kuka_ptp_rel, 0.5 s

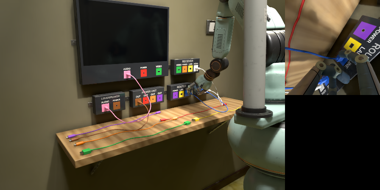R joints 28 38 125 -39 -33 15, 503 -185 892, 67 0 -75, 75 -1 67, 38, tips 0 28 102, 23 13 147, -23 13 147. Torso joints 312. Base. Camera -368 763 1171, 81 -54 -22, -56 -83 -1

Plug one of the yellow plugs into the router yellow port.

PTP_REL {A1 -1.85, A2 -6.56, A3 0.86, A4 -20.59, A5 3.79, A6 12.26}
